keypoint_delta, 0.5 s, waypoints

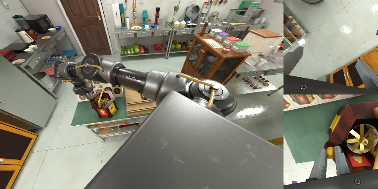R -394 570 432, 0 100 0, 98 0 20, 17. L -595 249 -105, 0 100 0, -65 0 -76, 110. Base. Head -49 51. Camera 747, 0 78 63, 100 0 0

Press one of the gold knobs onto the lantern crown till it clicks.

R500506500516500503483500497 L500500500 B500500500
